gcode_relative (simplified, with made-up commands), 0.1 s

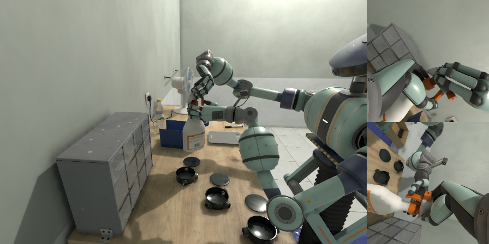R 641 -31 404, 58 56 -60, -69 72 0, 18, tips 16 29 124, 22 62 126, 5 61 125, -12 55 122. L 630 -34 361, 56 -83 2, -83 -55 8, 58, tips 15 -8 125, 21 -82 126, 4 -81 126, -13 -83 121. Camera 599 742 603, 11 -92 -38, -99 -11 -1

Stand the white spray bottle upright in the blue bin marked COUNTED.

T1 G91 G1 X0.0 Y0.0 Z0.0 A0.0 B0.0 C0.0 S2.5
T2 G91 G1 X0.0 Y0.0 Z0.0 A0.0 B0.0 C0.0 S43.2
T2 M100 (thumb) 0.2 2.3 -0.1
T2 M100 (index) 0.0 -3.3 0.0
T2 M100 (middle) 0.1 -3.8 0.0
T2 M100 (ring) 0.2 -3.2 0.0
